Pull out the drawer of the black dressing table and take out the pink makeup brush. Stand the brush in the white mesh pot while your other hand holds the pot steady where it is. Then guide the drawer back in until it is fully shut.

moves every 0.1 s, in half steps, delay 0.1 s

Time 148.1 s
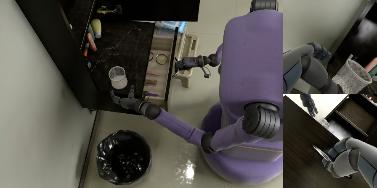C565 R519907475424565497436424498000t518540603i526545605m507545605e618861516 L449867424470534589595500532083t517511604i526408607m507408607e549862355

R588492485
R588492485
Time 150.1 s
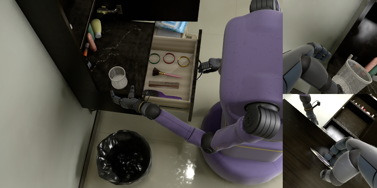C565 R551905470424564497436423497025t516519605i526560606m507560606e636852521 L449867424470534589595500532083t517511604i526408607m507408607e549862355

R526442503503494502500m500501500
R515442506514472508500m500499500
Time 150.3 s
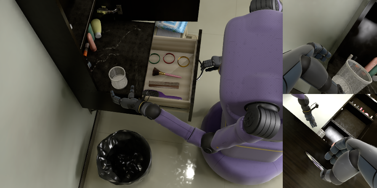C565 R554899470424564497436423497025t517520606i526561607m507561607e639849523 L449867424470534589595500532083t517511604i526408607m507408607e548862355

R505452512524448511500
R498464515530436512500
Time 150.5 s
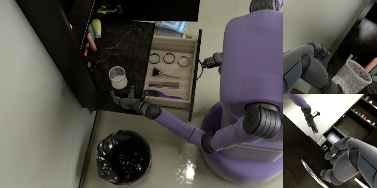C565 R556893471422562491440422483025t517520605i526561607m507561607e638844529 L449867424470534589595500532083t517511604i526408607m507408607e548862355

R492470514534432512500
R481466510541438516500
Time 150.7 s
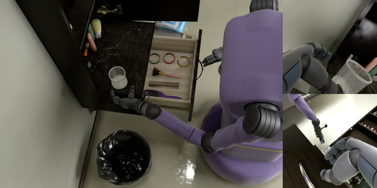C565 R555890472423561479451423459024t517520605i526560607m507560607e632836539 L449867424470534589595500532083t517511604i526408607m507408607e548862355

R463456509547448522500
R441444504552472526500
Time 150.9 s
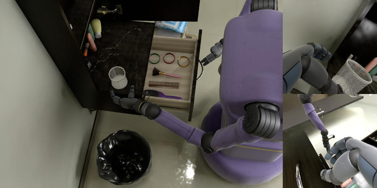C565 R553886473425560472467429437024t517520605i526560607m507560607e625829546 L449867424470534589595500532083t517511604i526408607m507408607e548862355

R424438497550494530500
R426458498539502520500e504524489
